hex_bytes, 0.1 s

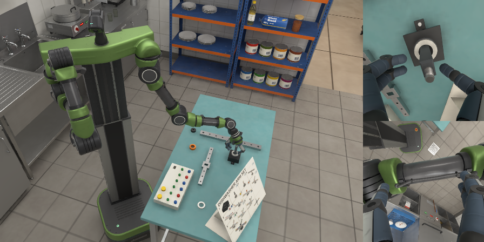R -461 792 1013, 0 100 0, 42 0 -91, 126, tips 0 -75 146, 12 74 147, -12 74 147. L 412 1513 1347, 3 100 1, 78 -2 -62, 56, tips 0 37 135, 12 -36 136, -12 -36 136. Base. Camera 2451, 2 68 74, 100 -3 0

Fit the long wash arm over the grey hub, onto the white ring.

8008008008008008000008008008008008008008008008007698177FE7FD7FA97D8F3800800800800800800800800800800800800
